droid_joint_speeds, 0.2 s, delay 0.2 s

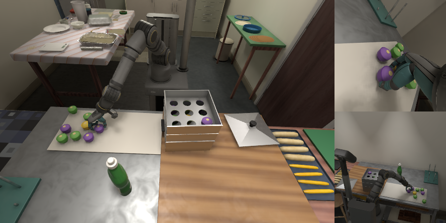R joints 17 37 -13 97 -42 24 77, 492 -295 915, 0 0 -100, 38 -92 0, 28, tips 13 11 105, 13 66 106, 5 37 62. Torso joints 581. Base. Camera 959 38 1554, -69 2 -73, -2 100 4

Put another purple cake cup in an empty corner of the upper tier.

[0.09, -0.23, 0.12, 0.00, 0.11, 0.20, -0.23, 0.85, 0.000, 0.011, 0.000, -0.004, -0.012, 0.000, 0.000, 0.000, -0.009, 0.000, 0.000, 0.000, 0.00]
